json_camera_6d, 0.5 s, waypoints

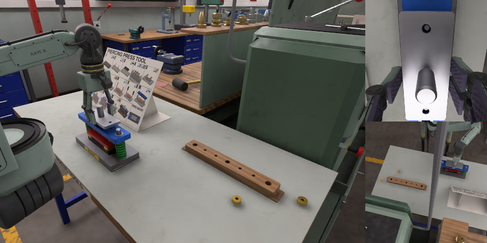R -273 -24 762, -2 88 47, -69 33 -65, 58. Base. Camera 485, 2 -88 -47
{"arm": {"position": [-0.273, -0.024, 0.762], "rotation": [0.725, 0.336, -0.601, -0.688, 0.331, -0.645], "gripper": 0.058}, "base": [0.000, 0.000, 0.000]}

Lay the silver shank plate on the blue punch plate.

{"arm": {"position": [-0.273, -0.015, 0.766], "rotation": [0.726, 0.337, -0.600, -0.688, 0.333, -0.645], "gripper": 0.048}, "base": [0.000, 0.000, 0.000]}
